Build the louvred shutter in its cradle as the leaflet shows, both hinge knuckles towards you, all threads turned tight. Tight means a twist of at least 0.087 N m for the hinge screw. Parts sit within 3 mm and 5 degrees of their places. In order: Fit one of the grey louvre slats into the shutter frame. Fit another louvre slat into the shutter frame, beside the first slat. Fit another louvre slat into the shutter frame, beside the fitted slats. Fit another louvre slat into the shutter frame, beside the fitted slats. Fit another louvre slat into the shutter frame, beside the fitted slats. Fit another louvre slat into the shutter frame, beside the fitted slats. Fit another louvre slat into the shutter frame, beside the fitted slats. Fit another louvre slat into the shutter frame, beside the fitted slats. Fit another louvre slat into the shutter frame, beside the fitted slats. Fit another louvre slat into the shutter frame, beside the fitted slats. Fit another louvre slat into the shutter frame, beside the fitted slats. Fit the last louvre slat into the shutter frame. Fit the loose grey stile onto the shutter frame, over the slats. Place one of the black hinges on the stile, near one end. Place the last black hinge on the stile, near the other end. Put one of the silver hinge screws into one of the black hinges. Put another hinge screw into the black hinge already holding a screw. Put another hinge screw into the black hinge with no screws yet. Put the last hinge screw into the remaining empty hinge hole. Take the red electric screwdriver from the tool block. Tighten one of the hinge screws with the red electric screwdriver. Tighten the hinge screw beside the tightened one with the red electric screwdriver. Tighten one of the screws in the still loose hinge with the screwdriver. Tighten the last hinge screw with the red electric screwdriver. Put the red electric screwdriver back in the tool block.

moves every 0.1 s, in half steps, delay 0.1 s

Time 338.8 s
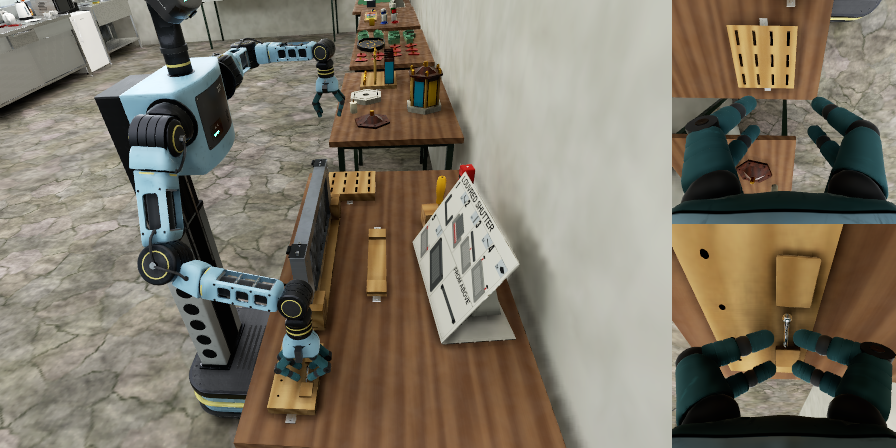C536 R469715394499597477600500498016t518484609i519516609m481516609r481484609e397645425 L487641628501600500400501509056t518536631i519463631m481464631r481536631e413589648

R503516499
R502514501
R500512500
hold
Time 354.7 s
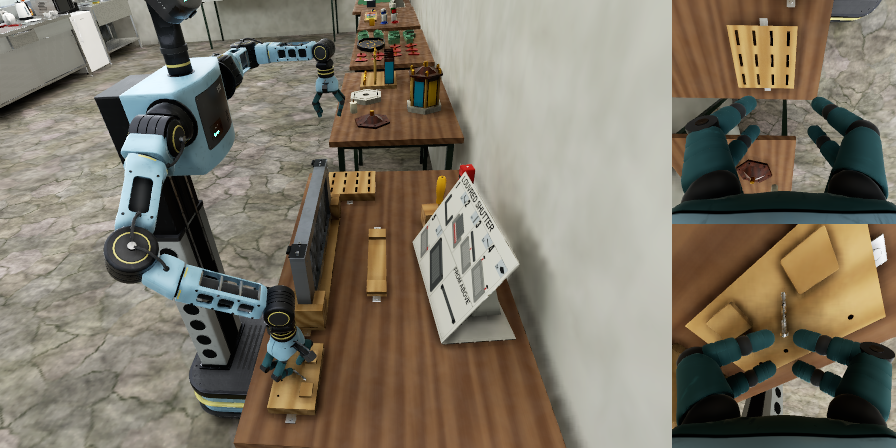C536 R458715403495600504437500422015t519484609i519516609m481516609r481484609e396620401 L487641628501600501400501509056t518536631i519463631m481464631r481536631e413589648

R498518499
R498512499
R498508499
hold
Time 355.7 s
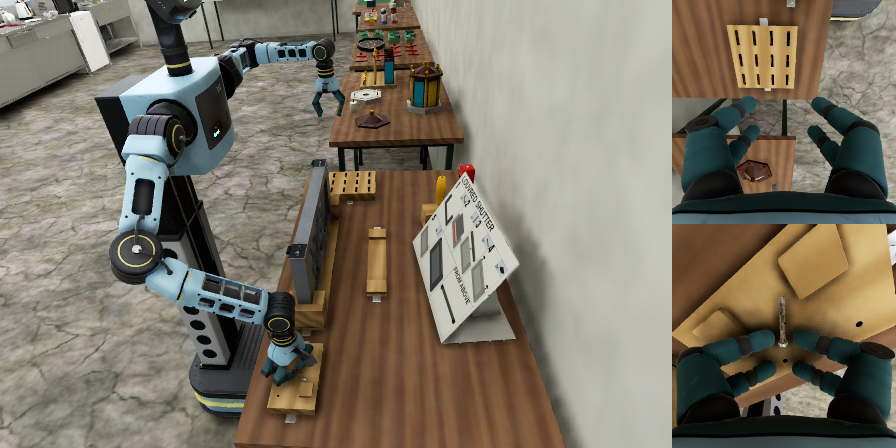C536 R458719403495600503437500422015t519485609i519516609m481516609r481484609e396622403 L487641628501600501400501509056t518536631i519463631m481464631r481536631e413589648

Rt500505500i500495500m500495500r500505500
Rt500505501i500495501m500495500r500505500
Rt500504501i500496501m500495500r500505500
Rt500504501i500496501m500495500r500505500
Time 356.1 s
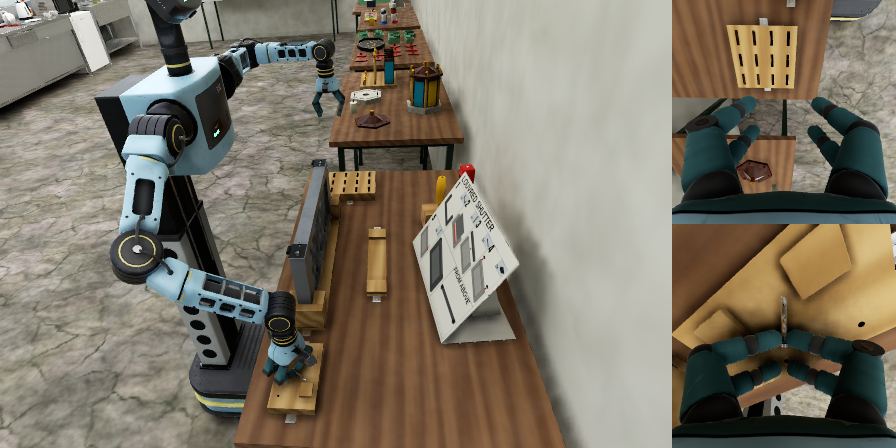C536 R458719403496600503437500422001t518492609i519509609m481510609r481490609e397623403 L487641628501600500400501509056t518536631i519463631m481464631r481536631e413589648

Rt501500500i500499500m500499499r500501499
Rt500501499i500498498m500498498r500502498
Rt500501498i500497497m500497497r500503497
hold
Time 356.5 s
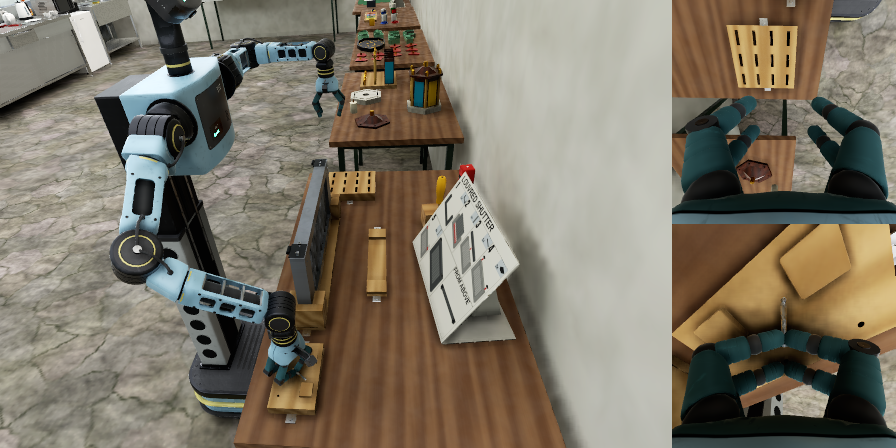C536 R458719403496600503437500422000t519493608i519507608m481507609r481493608e397622403 L487641628501600500400501509056t518536631i519463631m481464631r481536631e413589648

Rt500502499m500497498
Rt500502500i500497499
hold
hold
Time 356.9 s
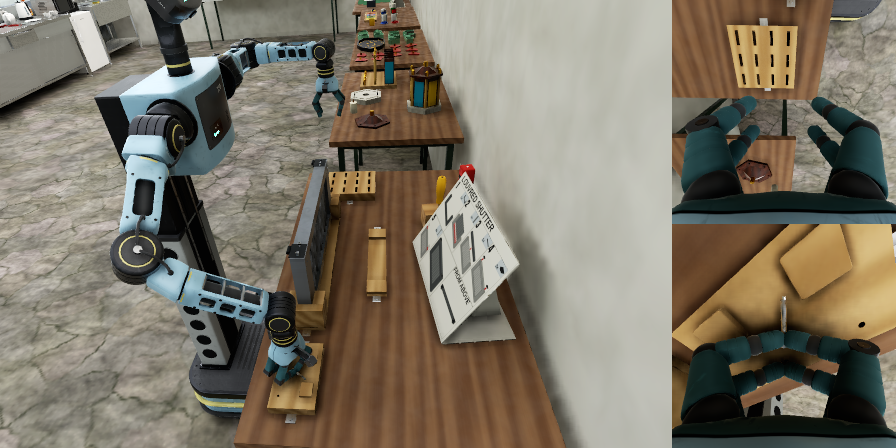C536 R458719403495600503437500422000t519494608i519507608m481506608r481494608e397623403 L487641628501600500400501509056t518536631i519463631m481464631r481536631e413589648

R498494499
R498486499
R498480499
R498476499m500497498r500503498e494490495
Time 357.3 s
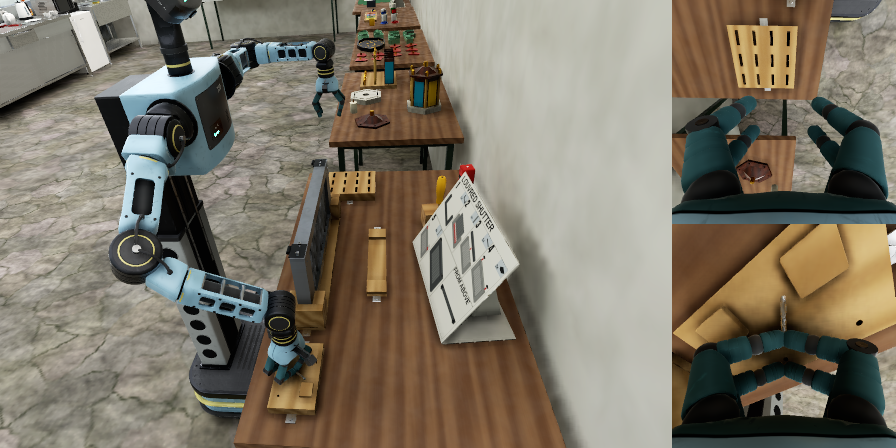C536 R458718403495600503437500422000t519495608i519506608m481506608r481494608e396622403 L487641628501600501400501509056t518536631i519463631m481464631r481536631e413589648

R498476499t500502499
R497476501
hold
R500490500i500497499
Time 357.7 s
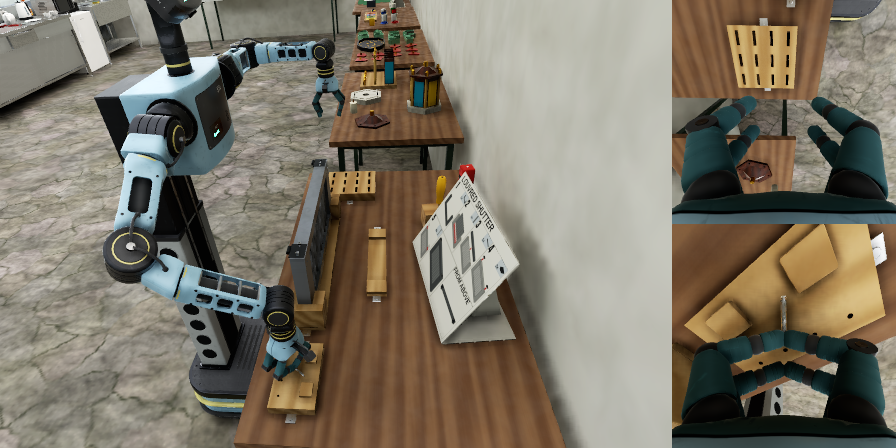C536 R458714403495600503437500422000t519495608i519506608m481506608r481494608e395620402 L487641628501600501400501509056t518536631i519463631m481464631r481536631e413589648

hold
hold
hold
R502494501507514503500
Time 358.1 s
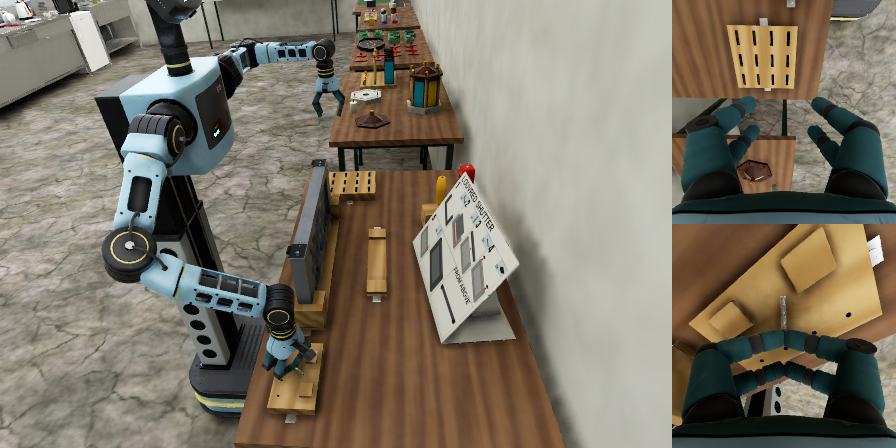C536 R458713403495600503437500422000t519495609i519506608m481506608r481494608e395619401 L487641628501600501400501509056t518536631i519463631m481464631r481536631e413589648

R505488503513528506500
R510482503515538510500
R511480501515542510500
R510480503517542510500
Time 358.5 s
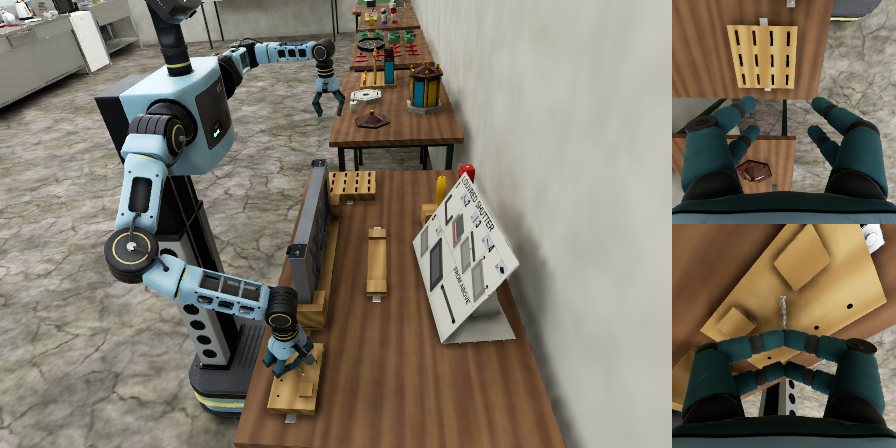C536 R460711403492599512424502435000t519495609i519506608m481506608r481494608e397620402 L487641628501600501400501509056t518536631i519463631m481464631r481536631e413589648

R510480503517544510500
R510482503517544510500
R511480501517544510500
R510482503518542509500
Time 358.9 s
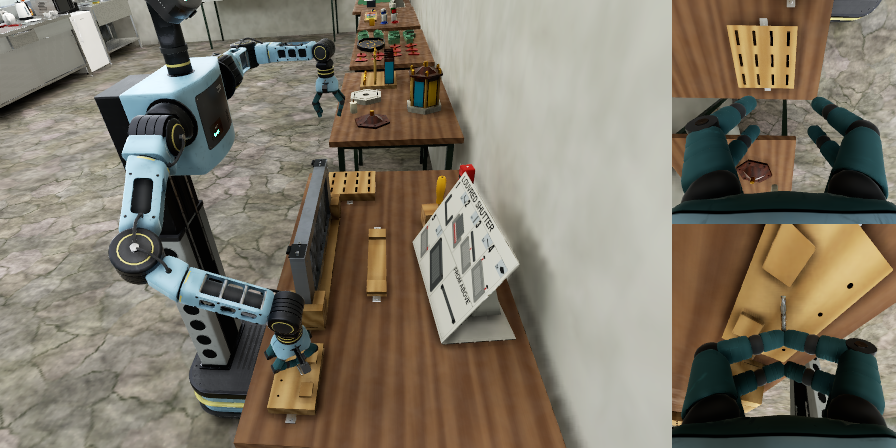C536 R462708404491597525409502458000t519495609i519506608m481506608r481494608e399622403 L487641628501600501400501509056t518536631i519463631m481464631r481536631e412589648

R510482503518542509500
R511482501517542506500
R509484500518540504500
R508486497520540501500
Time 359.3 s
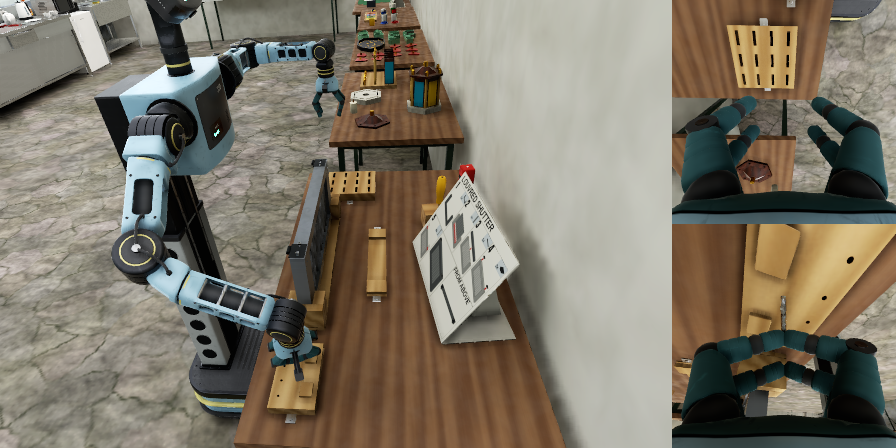C536 R464705404494593535402501479000t519495609i519506608m481506608r481494608e399622403 L487641628501600501400501509056t518536631i519463631m481464631r481536631e412589648

R506488496521540497500
R506490496521540493500
R504490495522540491500e477510507
R506492496522540491500
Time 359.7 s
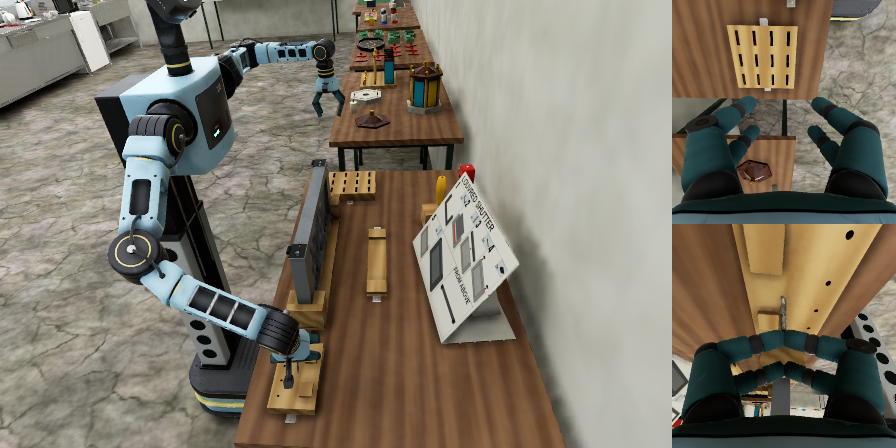C536 R465703404507587548400505506000t519495609i519506608m481506608r481494608e397623403 L487641628501600501400501509056t518536631i519463631m481464631r481536631e412589648

R507492495522542491500
R507492495522542491500
R506492496522540491500
R506490496522540491500
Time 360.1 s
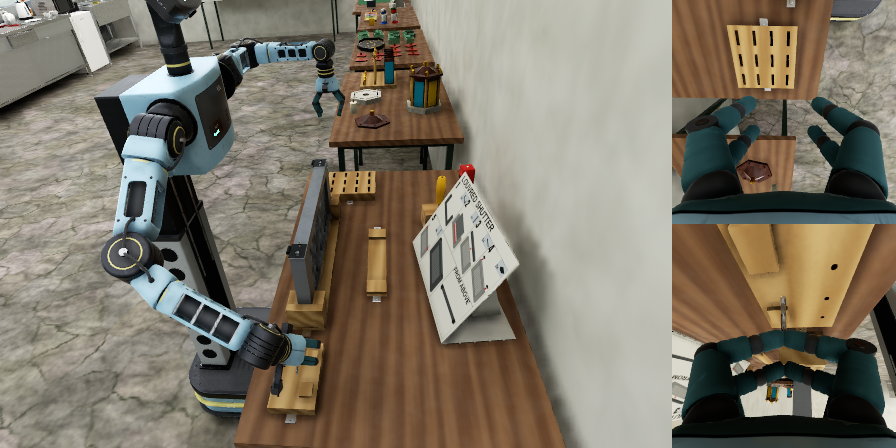C536 R467701403525580555405508531000t519495609i519506608m481506608r481494608e392625405 L487641628501600501400501509056t518536631i519463631m481464631r481536631e413589648

R505490498524540492500
R505492498524542492500
R506492496522542491500
R506492496522540491500
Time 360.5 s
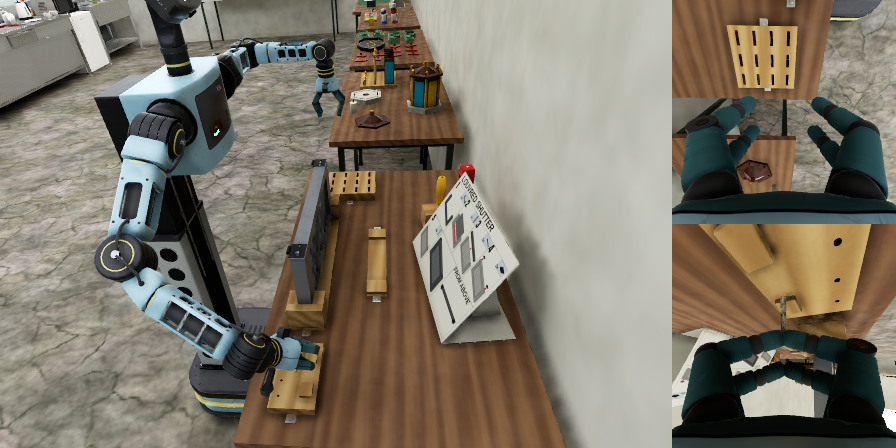C536 R469700403542570558416506554000t519495609i519506608m481506608r481494608e387627407 L487641628501600501400501509056t518536631i519463631m481464631r481536631e413589648

R506490496522540491500
R505492498522540491500
R505492498521538493500
R504494497516528494500
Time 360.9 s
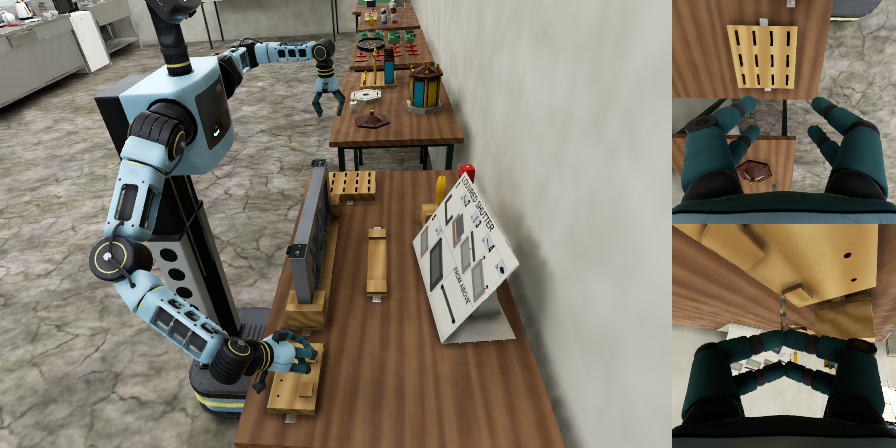C536 R471698402559560554431502572000t519495609i519506608m481506608r481494608e382630411 L487641628501600501400501509056t518536631i519463631m481464631r481536631e413589648

hold
hold
hold
hold
R513476504502506492500 L515498483501514498500
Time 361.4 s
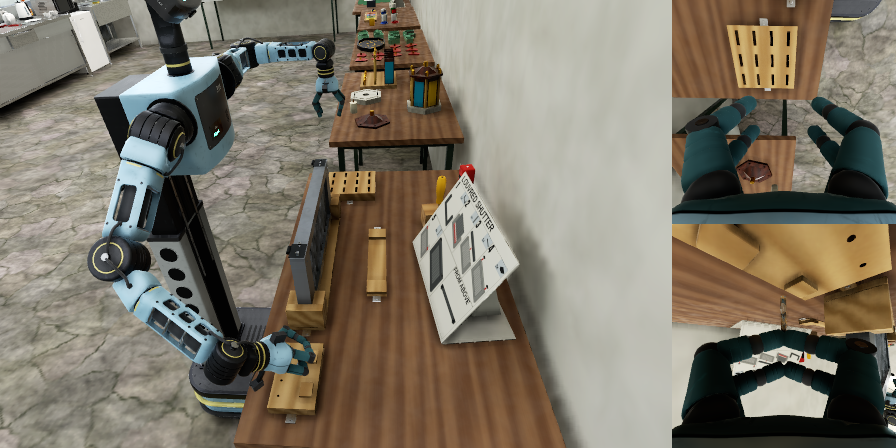C536 R471698402563557553436500577000t519495609i519506608m481506608r481494608e381631412 L487641628501600501400501509056t518536631i519463631m481464631r481536631e413589648

R532450507504514487500 L531498464502528496500
R551420509508524479500e475508515 L545496448503540495500
R562404510512528475500 L552498443502544492500
R568394511514530471500 L554496439502546492500
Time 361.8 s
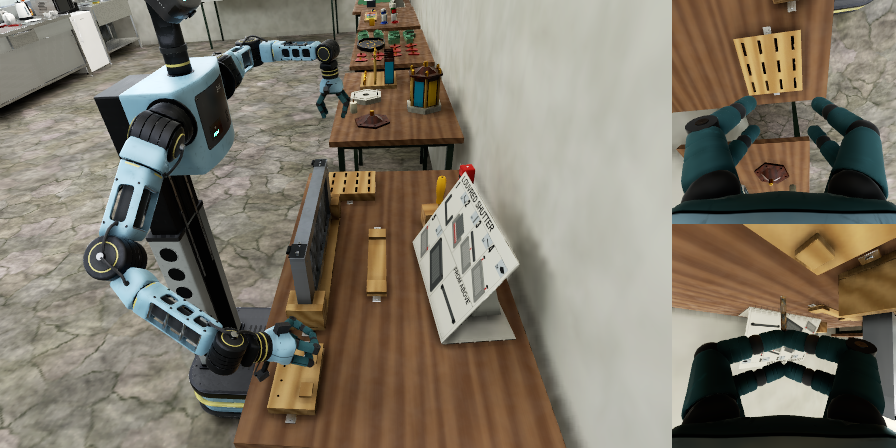C536 R479687403573549547445503583000t519495609i519506608m481506608r481494608e377632414 L494641621504600501404503528056t518536631i519463631m481464631r481536631e420587647

R570390511513530468500 L554496439502546492500
R572390512513532468500 L552496438502548492500
R572392512513532468500 L552496438503548490500
R572392512515532469500 L550498438503548490500
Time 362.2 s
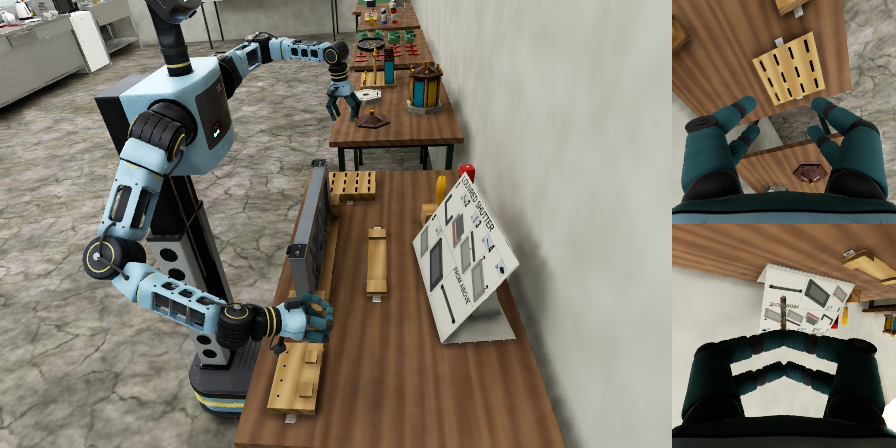C536 R492668405588532535462504592000t519495609i519506608m481506608r481494608e375634417 L503641610508600501416506553056t518536631i519463631m481464631r481536631e430584644

R571392514512532470500 L549498435502546492500
R570392525512532470500 L547500434502546492500
R568396539512530470500 L544500432502546492500
R561408563511520477500 L540502431502546492500
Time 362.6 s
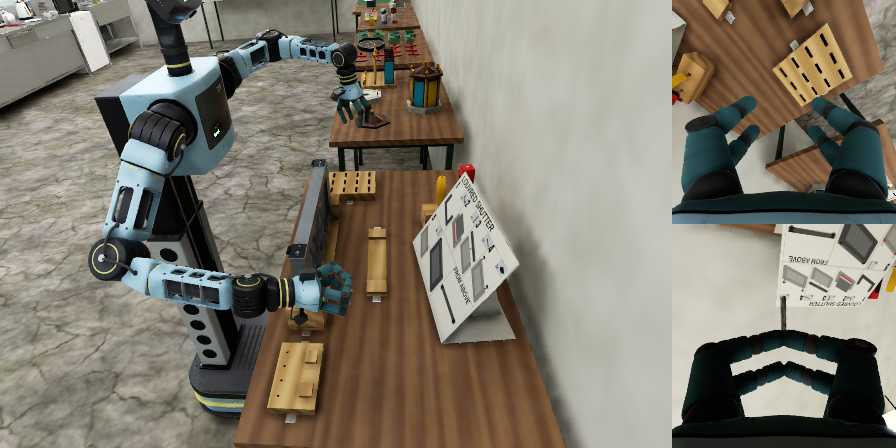C536 R505649408597514519480502598000t519495609i519506608m481506608r481494608e377635418 L512641599513599500434509574056t518536631i519463631m481464631r481536631e440582640

R552422585509508482500 L538500430502546492500
R537442607504496491500 L535502428502548492500
R526460621501488494500 L534504425502548492500
R515474629500484496500 L530504424503548490500
